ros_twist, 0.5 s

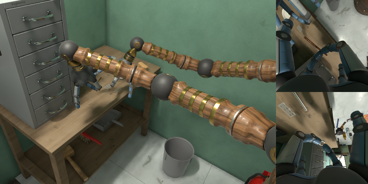R 904 -48 110, 22 48 -85, -45 82 35, 14, tips 0 -17 163, 121 0 174, 0 17 163, -121 0 174. L 899 115 186, 0 -42 -91, -100 0 0, 0, tips 0 9 162, 122 0 174, 0 -9 163, -121 0 175. Camera 240 758 860, 41 -68 -60, -82 -56 8

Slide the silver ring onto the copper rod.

right_twist: {linear: {x: -0.006, y: 0.048, z: 0.038}, angular: {x: 0.57, y: -0.32, z: 0.31}}
right_gripper: {position: 0.000}
right_thumb: {thumb_x: 0.000, thumb_y: 0.000, thumb_z: 0.000}
right_index: {index_x: 0.000, index_y: 0.000, index_z: 0.000}
right_middle: {middle_x: 0.000, middle_y: 0.000, middle_z: 0.000}
right_ring: {ring_x: 0.000, ring_y: 0.000, ring_z: 0.000}
left_twist: {linear: {x: 0.000, y: -0.001, z: 0.000}, angular: {x: 0.00, y: 0.00, z: 0.00}}
left_gripper: {position: 0.000}
left_thumb: {thumb_x: 0.000, thumb_y: 0.000, thumb_z: 0.000}
left_index: {index_x: 0.000, index_y: 0.000, index_z: 0.000}
left_middle: {middle_x: 0.000, middle_y: 0.000, middle_z: 0.000}
left_ring: {ring_x: 0.000, ring_y: 0.000, ring_z: 0.000}
